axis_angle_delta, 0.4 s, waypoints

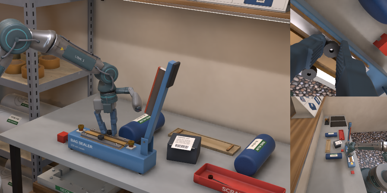R 439 -429 94, 3 -12 -99, 19 -97 12, 22. Base. Camera -1102 -1032 854, 90 28 -34, 31 -95 4

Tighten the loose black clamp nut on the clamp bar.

position: -0.6 0.0 0.0; rotation: 0.00 0.01 -1.00 29.7; gripper: 0.0
base: 0.0 0.0 0.0
